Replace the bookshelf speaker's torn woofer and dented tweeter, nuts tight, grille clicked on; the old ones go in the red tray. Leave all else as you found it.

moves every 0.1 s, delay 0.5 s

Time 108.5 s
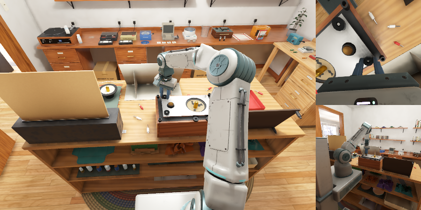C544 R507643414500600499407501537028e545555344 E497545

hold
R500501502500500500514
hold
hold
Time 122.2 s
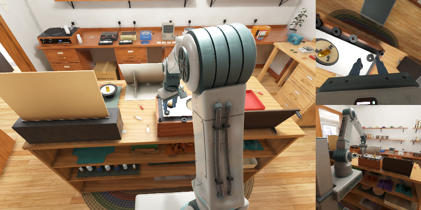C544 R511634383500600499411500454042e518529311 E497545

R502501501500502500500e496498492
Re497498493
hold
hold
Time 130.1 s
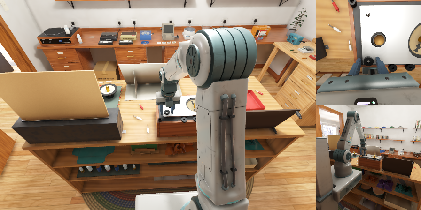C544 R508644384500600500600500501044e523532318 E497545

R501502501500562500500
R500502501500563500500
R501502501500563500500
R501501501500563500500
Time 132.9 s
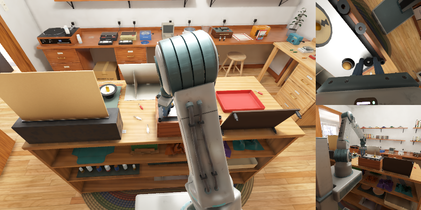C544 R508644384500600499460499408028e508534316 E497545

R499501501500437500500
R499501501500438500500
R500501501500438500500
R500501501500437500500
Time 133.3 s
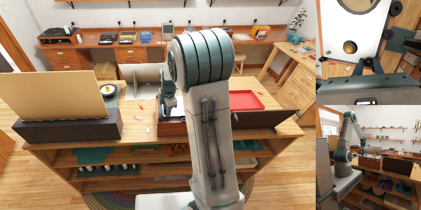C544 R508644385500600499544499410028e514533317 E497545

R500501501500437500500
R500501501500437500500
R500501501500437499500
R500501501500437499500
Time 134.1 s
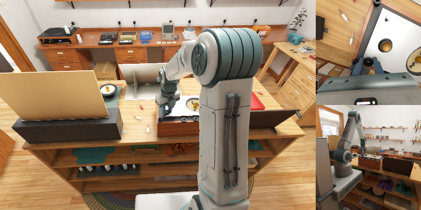C544 R508644385500600499581501558028e526533319 E497545

R500501503500437501500
R500501503500437501500
R500501504501437500500
R500501504501437500500
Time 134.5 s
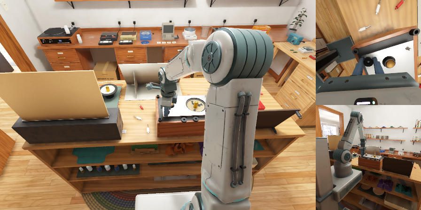C544 R508644385500600499508501600028e532533321 E497545

R500501504501437500500
R500501504501437501500
R499501504500441501500
R499501505501461501500
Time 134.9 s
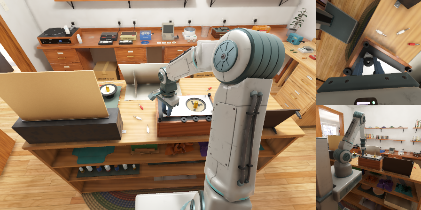C544 R508644384500600499429501571028e538535322 E497545

hold
hold
R499501504500500500500
hold
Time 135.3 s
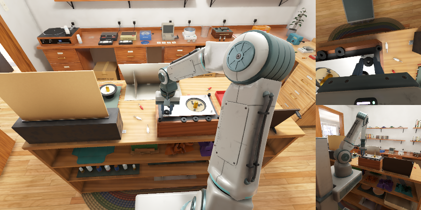C544 R508644384500600499400500492028e545537324 E497545

hold
R499501504501501501500
hold
hold
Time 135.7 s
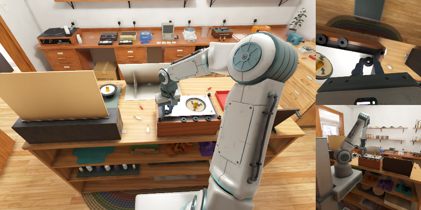C544 R508644385500600499405500468028e548538325 E497545

R499501504501501500514
hold
R500502503
hold
R503502501500513501500
R502502501499536501500
R501501501499555501500
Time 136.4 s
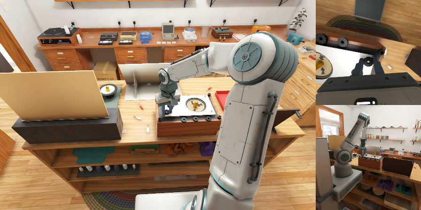C544 R508644385500600499405500468042e548538325 E497545

R500501501500562500500
R501501501500563500500
R501502501500563500500
R501502501499563500500
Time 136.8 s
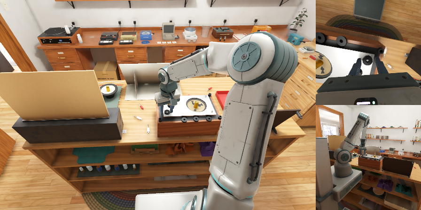C544 R508644385500600500404500473042e548538325 E497545

R500501501499563500500
R500501501500563500500
R501501501500563500500
R501502501500563500500
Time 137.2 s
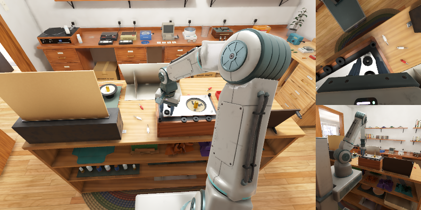C544 R508644385500600500413500550042e541535323 E497545

R501501502500563501500
R501501501500563501500
R502501501500563501500
R501501501499562500500
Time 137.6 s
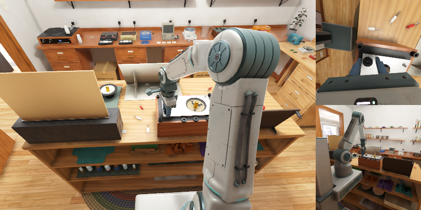C544 R508644385500600499482501598042e534534321 E497545

R501502501499562500500
R501502501499563500500
R501502501500563500500
R501501501500563500500
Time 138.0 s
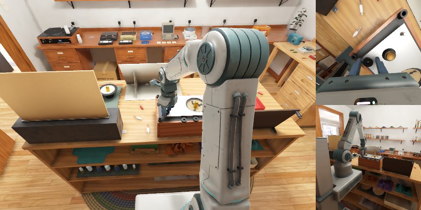C544 R508644385500600500564500577042e528533319 E497545

R501501501500563501500
R501501501500563501500
R502501501500563500500
R501502501500563500500
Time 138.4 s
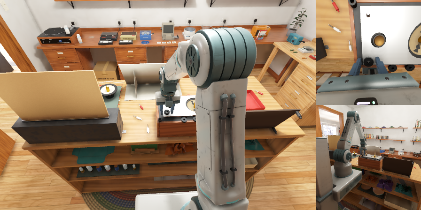C544 R508644384500600499600500501042e523533318 E497545

R501502501500563500500
R501502501500562501500
R501501501500562501500
R501501501500563500500
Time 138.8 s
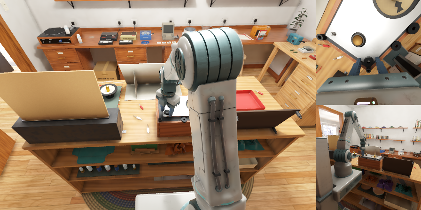C544 R508644384500600500565500424042e517533317 E497545

R501502501500563500500
R501502502500563500500
R502502501500563500500
R501501501500550500500
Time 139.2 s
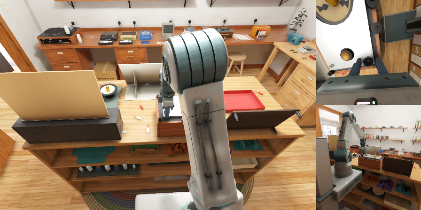C544 R508644384500600500485500401042e511533316 E497545

R501501501500527500500
hold
hold
hold
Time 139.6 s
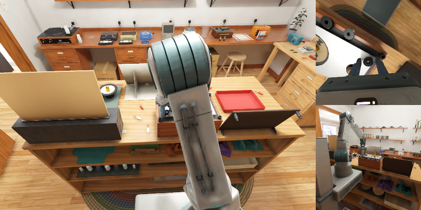C544 R508644384500600500415500448042e505535315 E497545

R501502502500499500460
R501502502500500500460
R501501502500500500466
hold
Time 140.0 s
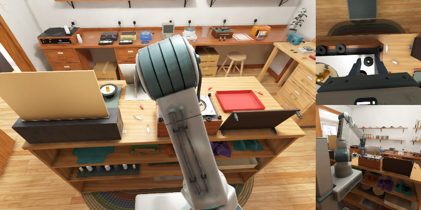C544 R508644384500600500400500491042e501536315 E497545

R501501501500496500500
R501501502500476500500
R501501502500453500500
R501501502500440500500
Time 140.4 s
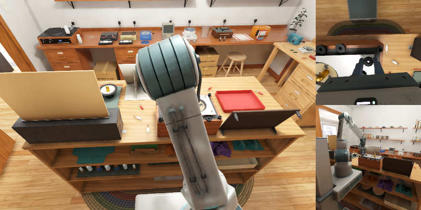C544 R508644384500600500400500491029e501536315 E497545

R501501502500438500500
R501501502500437500500
R501501502500437500500
R501501502500437499500
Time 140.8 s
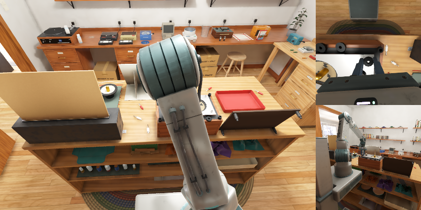C544 R508644384500600500402500479029e502535315 E497545

R501501502500437499500
R501501502500437500500
R500501502500437500500
R500501502500437500500
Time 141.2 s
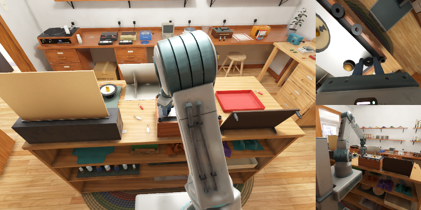C544 R508644384500600500450500413029e509534316 E497545

R500501502500437500500
R500501502500437500500
R500501502500437500500
R501501502500437500500
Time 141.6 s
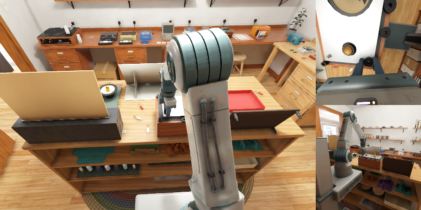C544 R508644384500600499534499406029e515533317 E497545

R501500502500437500500
R501500502500437500500
R501500502501437500500
R501500502501437500500
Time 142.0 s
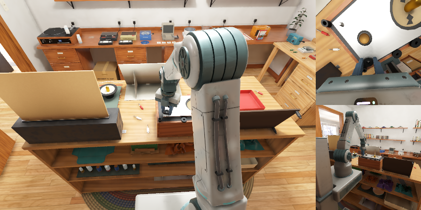C544 R508644385500600499594500465029e520533318 E497545

R501500502501437500500
R501500502501437499500
R501500503501437499500
R501500503501437500500
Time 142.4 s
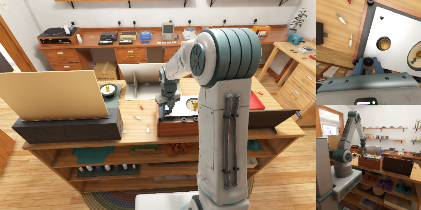C544 R508644384500600499587501549029e526533319 E497545

R501500503501437500500
R501500503501437500500
R500500504501437500500
R500500504501437500500
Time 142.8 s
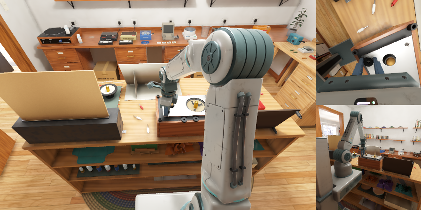C544 R508644384500600499519501598029e532533320 E497545

R500500504501437501500
R500500504501437501500
R500500504501441500500
R500500504501462500500
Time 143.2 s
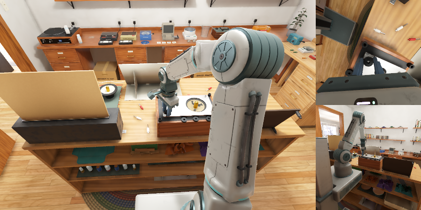C544 R508644384500600499437501578029e538534322 E497545

R500499504500484500500
hold
hold
hold
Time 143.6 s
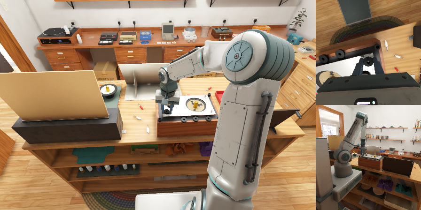C544 R508643385500600499400500502029e545537324 E497545

R500503504
R500505504
hold
R500505504
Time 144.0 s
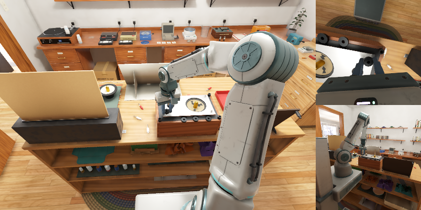C544 R508643385501600498405500468029e548538325 E497545

hold
hold
R500503504501501501513
hold
hold
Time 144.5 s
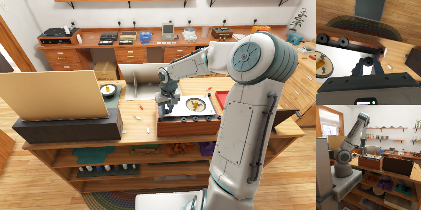C544 R508643385501600499405500468029e548538325 E497545

hold
R501502500500513500500
R501502501500536500500
R501501501500555500500
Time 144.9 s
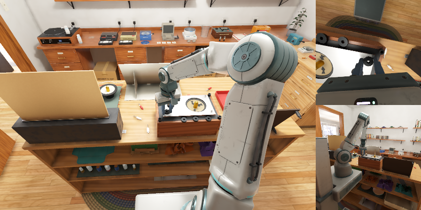C544 R508643385500600499405500468042e548538325 E497545

R500501501499562500500
R501501501499563500500
R501502501500563501500
R501501501500563500500
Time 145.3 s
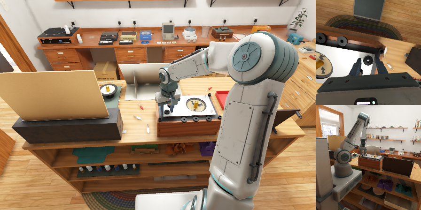C544 R508644385500600500404500473042e548538325 E497545

R501501501500563500500
R501501502500563500500
R501502501500563500500
R501501501499562500500
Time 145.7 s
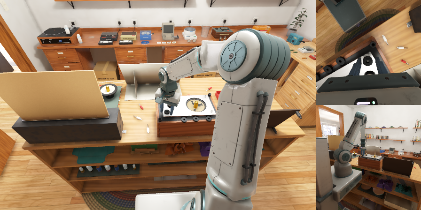C544 R508644385500600499414501550042e541535323 E497545

R501501501499562501500
R501501502500563501500
R501502501500563500500
R501501501500563500500
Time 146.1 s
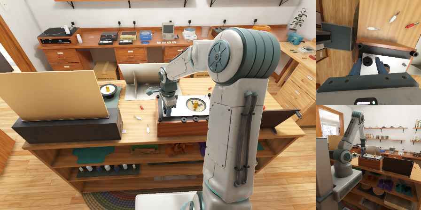C544 R508644385500600500483500599042e534533321 E497545

R501502501500563500500
R501501501500563501500
R501501500499563501500
R501501501499563501500
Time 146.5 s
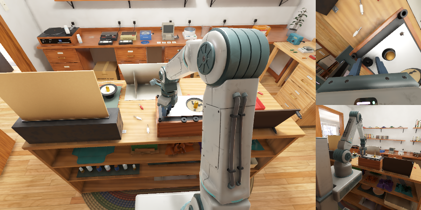C544 R508644385500600500564501577042e528533319 E497545

R501502501500563500500
R501502501500562500500
R501502501500562500500
R502501501500563501500
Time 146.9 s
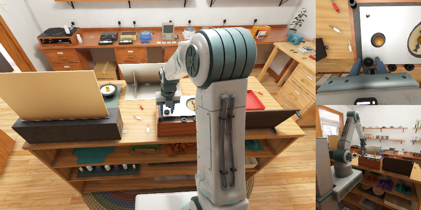C544 R508644385500600500600500501042e523532318 E497545

R501501501500563500500
R501501501500563500500
R501502502500563500500
R501502502500563501500
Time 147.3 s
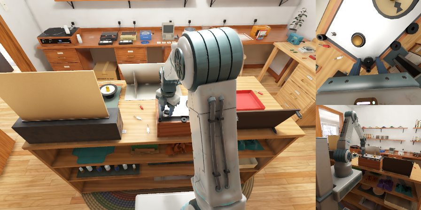C544 R508644384500600500565500424042e517532317 E497545

R501502501500563501500
R501501501500563500500
R502501501500563500500
R501502501500549500500
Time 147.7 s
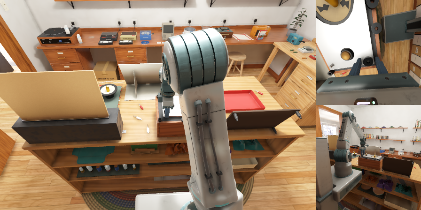C544 R508643384500600500485500401042e511533316 E497545

R501502501500526500500
R501501501500508500500
hold
hold
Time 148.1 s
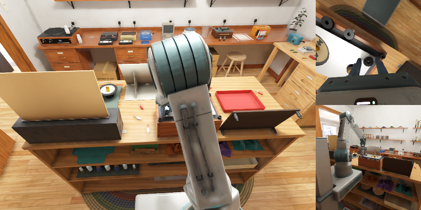C544 R508644384500600500415500448042e505535315 E497545

R501502502500499500460
R501502502500500500460
R501502502500500500467
hold
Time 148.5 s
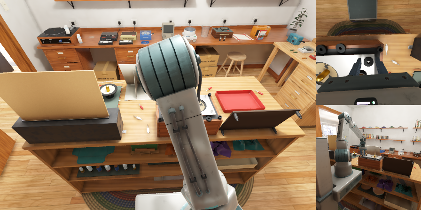C544 R508644384500600500400500491042e501536314 E497545

R501502501500496500500
R501502501500476500500
R501502502499453500500
R502502502499440500500
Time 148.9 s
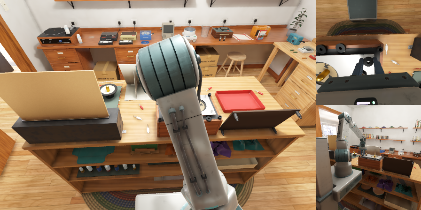C544 R508643384500600500400500491029e501536315 E497545

R501501502500438500500
R501501502500437500500
R501501502500437500500
R501501502500437500500
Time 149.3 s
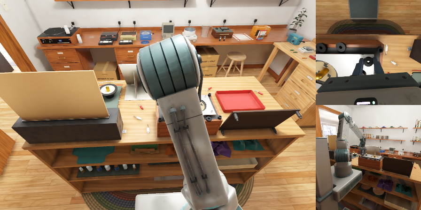C544 R508643384500600500402500479029e502535314 E497545

R500501501500437500500
R500501501500437500500
R500501502500437500500
R500501502500437500500
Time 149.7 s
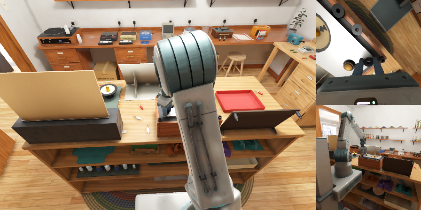C544 R508643384500600500450500413029e509534316 E497545

R500501501500437500500
R501501501500438500500
R501501501500438499500
R501501502500437499500
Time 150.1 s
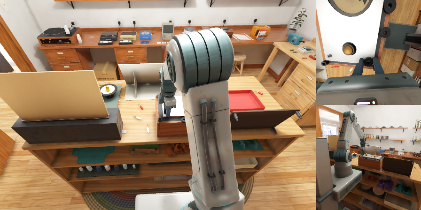C544 R508643384500600500534500406029e515533317 E497545

R500501502499437499500
R501501502499437500500
R501501501500437500500
R501501501500437500500
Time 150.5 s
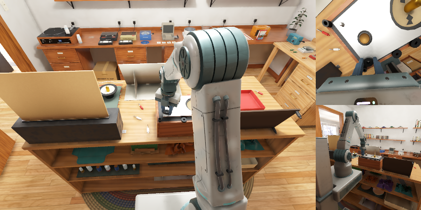C544 R508643384500600500594500465029e521532317 E497545

R501501502500437500500
R501501502500437500500
R501501502500437500500
R501501502501437500500
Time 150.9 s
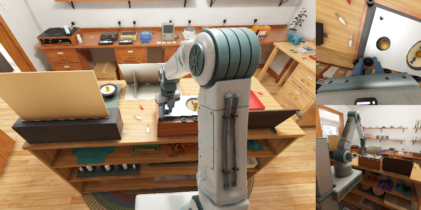C544 R508643385500600499587500549029e526533319 E497545

R501502502500437500500
R501502503500438500500
R501501503500438500500
R501501503501437501500
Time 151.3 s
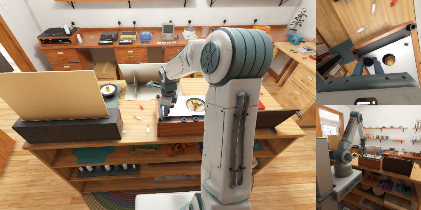C544 R508643385500600499519501598029e532533320 E497545

R500501504501437501500
R500501504501437500500
R500501504501441500500
R500500504501461500500
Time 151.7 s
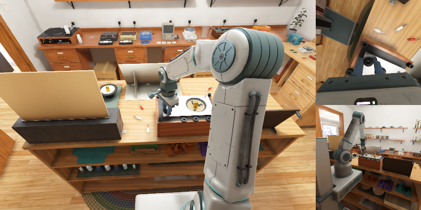C544 R508643385500600498437501578029e538534322 E497545

R500499504
R500499504501497501500
hold
hold
